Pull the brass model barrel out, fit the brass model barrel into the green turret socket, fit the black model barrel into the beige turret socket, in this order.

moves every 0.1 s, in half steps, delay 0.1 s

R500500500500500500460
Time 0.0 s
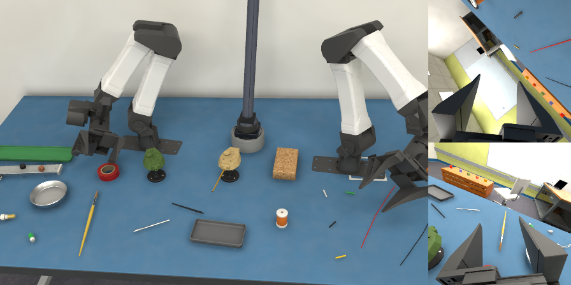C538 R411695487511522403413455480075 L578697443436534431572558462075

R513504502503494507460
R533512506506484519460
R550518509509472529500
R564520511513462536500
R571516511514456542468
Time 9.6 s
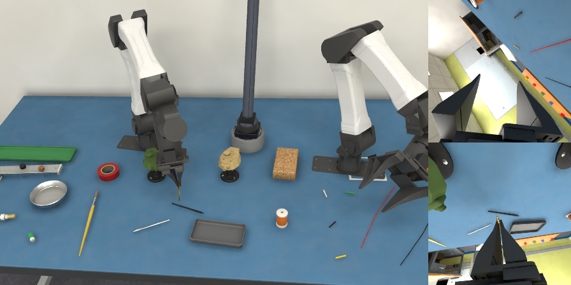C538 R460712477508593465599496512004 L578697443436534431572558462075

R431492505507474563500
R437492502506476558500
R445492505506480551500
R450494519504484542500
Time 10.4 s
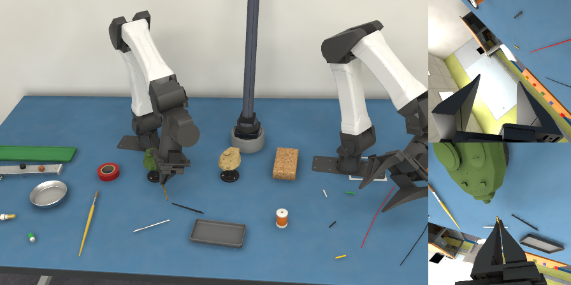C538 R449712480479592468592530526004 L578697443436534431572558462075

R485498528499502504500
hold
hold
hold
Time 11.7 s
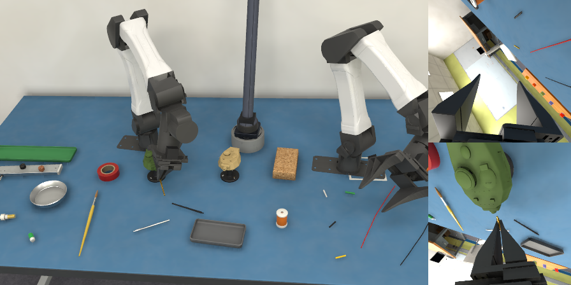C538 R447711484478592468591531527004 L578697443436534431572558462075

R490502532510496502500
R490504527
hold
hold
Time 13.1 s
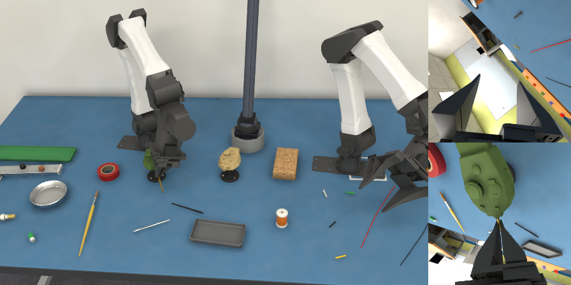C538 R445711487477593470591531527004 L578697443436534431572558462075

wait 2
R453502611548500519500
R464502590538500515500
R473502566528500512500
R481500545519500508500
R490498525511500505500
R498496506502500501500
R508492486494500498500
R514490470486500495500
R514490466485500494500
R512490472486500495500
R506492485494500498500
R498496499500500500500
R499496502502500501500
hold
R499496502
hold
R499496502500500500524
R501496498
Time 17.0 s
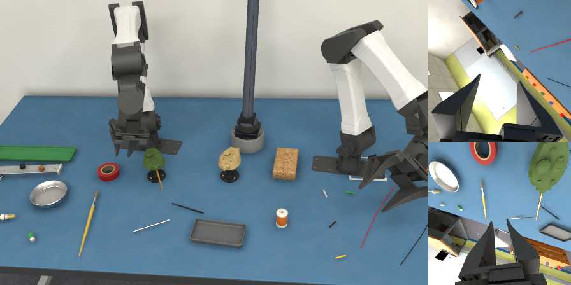C538 R426690484478593470592530527028 L578697443436534431572558462075

L485504507506504495460
L472508512511510491466
R500488500 L456512513514518483500
L442512513514524476500
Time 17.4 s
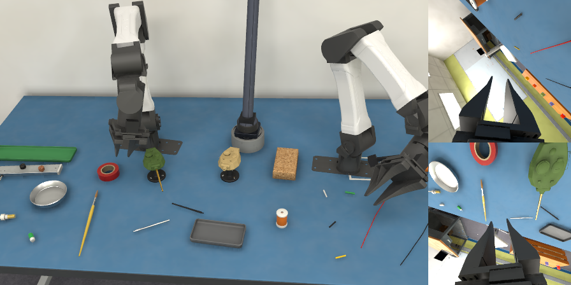C538 R426690484479593470592530527028 L575697444434536434571558460028

L429506511512530469500
L422500506510534465500
L415496506508538464500
L413496502508538464500
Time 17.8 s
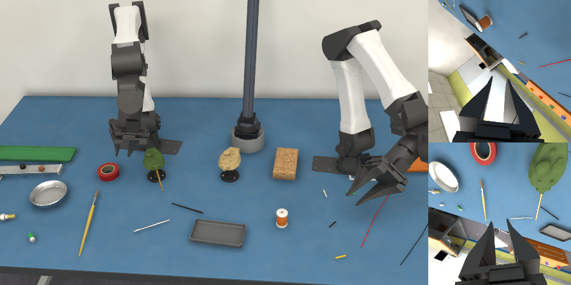C538 R426690484479593470592530527028 L564699446428545447569553451028

L409504504508540464500
L407512508508542464500
L407516510507542463500
L407518510504542463500
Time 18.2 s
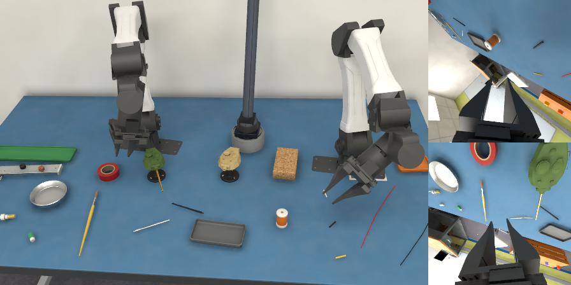C538 R426690484479593470592530527028 L550699448425556465563545437028

L410518517503544461500
L413516522503546461500
L419514521499546460500
L424514517495548462500
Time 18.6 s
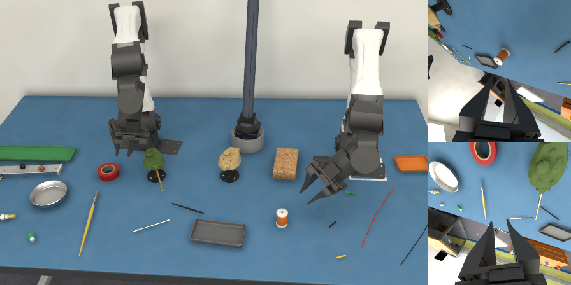C538 R426690484479593470592530527028 L536701451427566483552539424028

L425514516489552463500
L424514515487554464500
L421512515484554464500
L419510514481556465500
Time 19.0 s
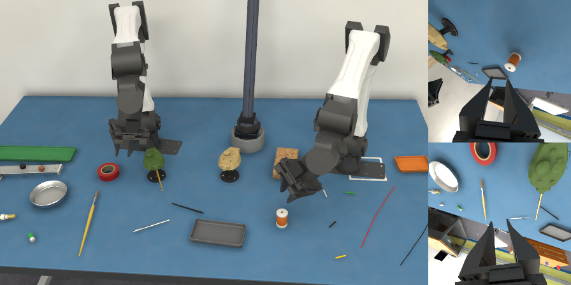C538 R426690484479593470592530527028 L524702455434575498537531412028

L416510514481556465500
L418512513481556465500
L416512512480556466500
L416512512478558465500
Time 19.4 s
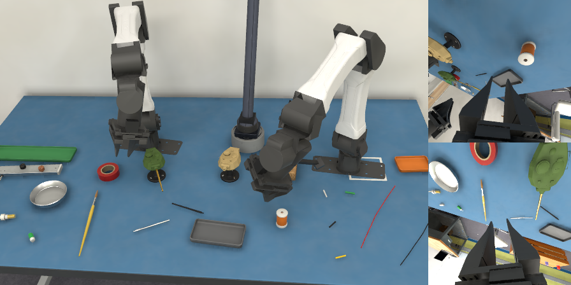C538 R426690484479593470592530527028 L511703457445583508517521404028

L418512513477558467500
L419510511476558468500
L419510511473560469500
L419510511472560470500
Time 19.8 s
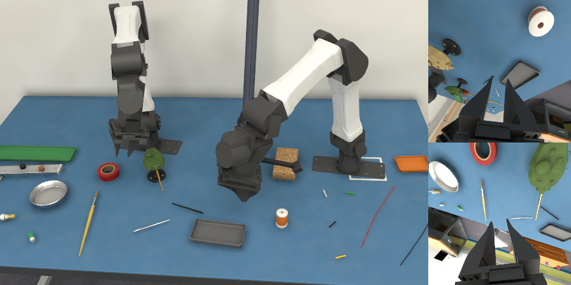C538 R426690484479593470592530527028 L497704460457589513494511401028

L413512512471560472500
L408514513472560473500
L404520511472554478500
L407528510475546483500
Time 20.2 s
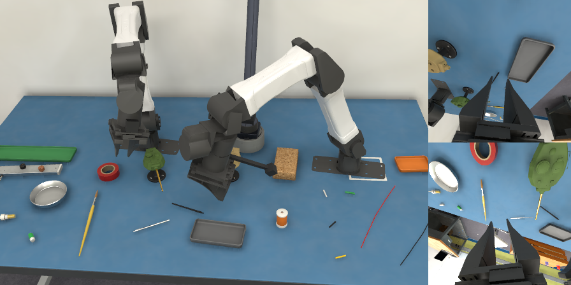C538 R426690484479593470592530527028 L484704462468594511470501405028

L428548508
L455564505490520490500
L482560502494510491500
L496546499497504493500
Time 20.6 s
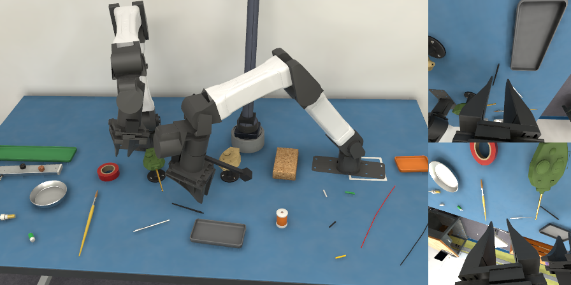C538 R426690484479593470592530527028 L473708464474596509456496410028

hold
L501524496498502496500
hold
L504522498
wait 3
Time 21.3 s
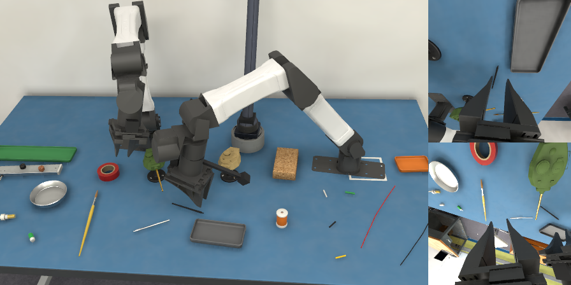C538 R426689484479593469592530527028 L472711464474596508455495411028

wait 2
L494530505501498498500
L483540510502496501500
L475554519504496505500
L472566526507498505500
L470574533507500505500
L471578534
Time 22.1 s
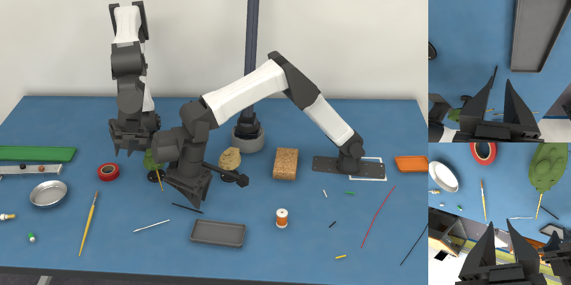C538 R426689484479593469592530527028 L470713465472596508456494410028

L475574532
L480566528504502501500
L488556524506502499500
L493548520
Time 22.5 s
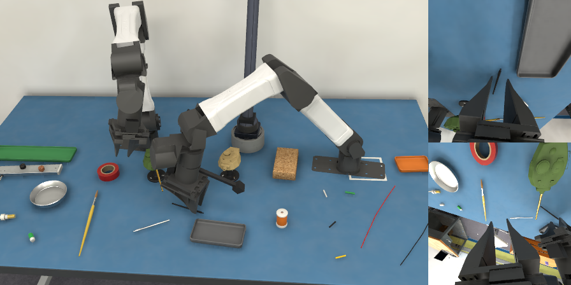C538 R426689484479593469592530527028 L467720468471595509455494411028

L498538516505500496500
L501532513
hold
hold
L501516506502500497472
